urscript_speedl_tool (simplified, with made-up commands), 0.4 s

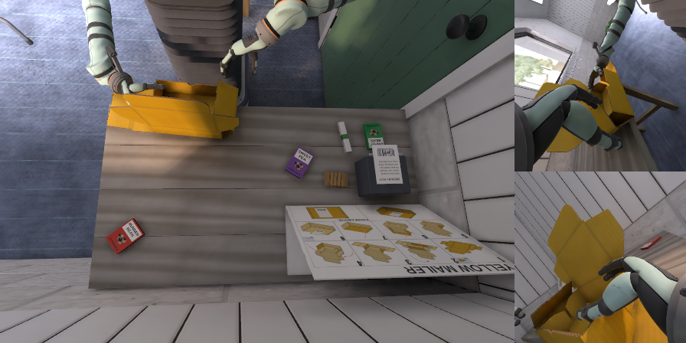R -228 665 341, 100 0 -5, -5 -15 -99, 68, tips 15 -1 105, 18 80 105, 1 80 105. L -3 629 414, -10 93 -35, 97 18 19, 67, tips 13 0 105, 18 -80 107, 3 -79 105. Base. Camera 1500, 7 98 20, 100 -7 0

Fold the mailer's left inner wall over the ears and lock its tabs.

right: speedl(in_tool([0.000, 0.000, 0.001, 0.00, 0.00, 0.00]), a=5)
right: rq_move(27)
right: set_thumb([-0.003, 0.000, 0.000])
right: set_index([0.000, 0.000, 0.000])
right: set_middle([0.005, 0.002, 0.000])
left: speedl(in_tool([-0.132, 0.003, 0.045, 0.36, -0.29, 0.50]), a=5)
left: rq_move(57)
left: set_thumb([0.001, -0.023, 0.000])
left: set_index([-0.001, 0.003, 0.002])
left: set_middle([0.000, 0.008, 0.000])
set_base([0.000, 0.000, 0.000])
